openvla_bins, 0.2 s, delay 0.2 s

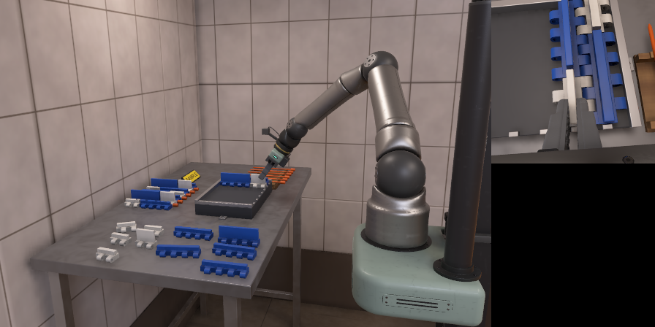R 63 45 1553, -53 77 36, 28 -24 93, 7. Base. Camera 507, -2 -97 -24

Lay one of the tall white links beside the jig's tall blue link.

128 128 128 128 128 128 65 128 128 128
